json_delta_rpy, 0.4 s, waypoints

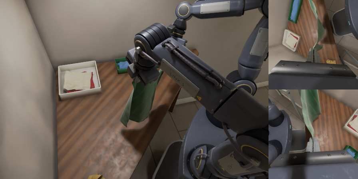R 399 -113 293, 1 55 -84, 100 -2 0, 2. L 419 123 393, 25 -20 -95, -86 40 -31, 2. Base. Camera 225 520 889, 28 -55 -78, -87 -50 4

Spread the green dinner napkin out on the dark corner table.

{"right": {"position": {"x": -7.3, "y": -14.9, "z": 39.5}, "rotation": {"roll": -13.6, "pitch": 0.2, "yaw": 0.0}, "grip": 0.03}, "left": {"position": {"x": -16.7, "y": 2.9, "z": -13.2}, "rotation": {"roll": 0.2, "pitch": 10.4, "yaw": 12.3}, "grip": 0.03}, "base": {"forward": 0.2, "left": 0.0, "turn_left": 0.0}}
